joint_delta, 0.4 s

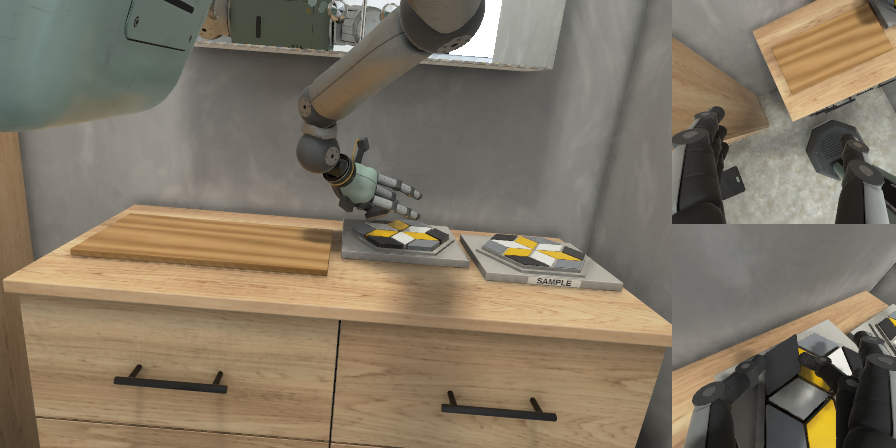R joints 80 22 -114 63 -57 -52 -110, 754 -336 65, 60 -58 -55, -56 -80 23, 36, tips 0 -29 145, 23 83 142, 0 24 146, -23 87 141. L joints -53 107 86 144 -84 10 -138, 425 265 333, 41 -13 -90, -51 -85 -11, 126, tips 0 76 145, 23 -74 147, 0 -74 147, -23 -74 147. Torso joints 818. Base. Camera -208 -209 315, 96 -4 -29, -2 -100 7

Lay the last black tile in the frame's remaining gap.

R496497495498507493502485t500504499i500504498m500494498r500501499 B500500500
